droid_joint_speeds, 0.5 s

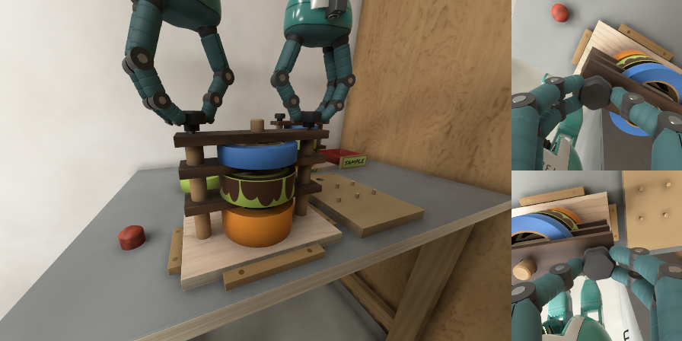R joints 113 83 -74 122 -71 91 -14, 402 -225 1014, 0 0 -100, -18 -98 0, 25, tips 0 -21 145, 12 20 146, -12 21 146. L joints 127 34 -81 94 -70 86 17, 415 -58 1015, 0 1 -100, 35 -94 -1, 25, tips 0 21 145, 12 -20 147, -12 -21 146. Torso joints 433. Base. Head -25 18. Camera 188 -39 1011, 86 -39 -32, -42 -91 0

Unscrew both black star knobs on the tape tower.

[-0.16, -0.02, 0.16, 0.00, -0.04, 0.06, -2.18, 0.92, 0.000, 0.000, 0.000, 0.000, 0.000, 0.000, 0.000, 0.000, 0.000, 0.19, 0.01, -0.28, -0.01, 0.20, -0.21, 2.11, 0.92, 0.000, 0.000, 0.000, 0.000, 0.000, 0.000, 0.000, 0.000, 0.000, 0.004, 0.000, 0.000, 0.000, 0.00, 0.00]
